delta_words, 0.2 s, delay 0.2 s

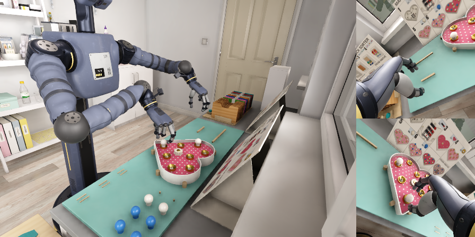R -38 401 735, 1 100 -2, 84 -2 -55, 45, tips 14 17 124, 24 76 125, 7 77 125, -10 42 59, -22 41 53. L 123 346 995, 0 100 0, -84 0 54, 56, tips 15 -11 124, 24 -82 126, 6 -82 125, -10 -40 66, -22 -39 59. Base. Camera 489, 2 39 92, 100 -6 0

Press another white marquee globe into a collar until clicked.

R right 5 up 12 near 77 tipaway 0 open 4t500498500i500502500m500502500r500499505l501499505 L right 0 close 1t500500500i501500500m500501500r500500500l501500500 B500500500
